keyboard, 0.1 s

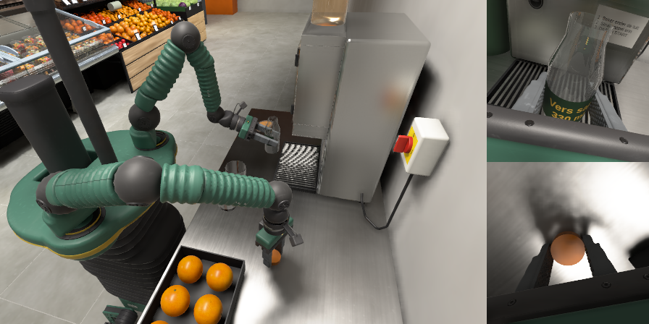R 65 734 454, 0 100 0, -68 0 -74, 45. L 110 618 908, 91 35 -21, -22 0 -98, 54. Base. Camera 747, -2 63 78, 100 3 0

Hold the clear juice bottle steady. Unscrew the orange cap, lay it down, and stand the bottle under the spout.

R> x9 L> x5
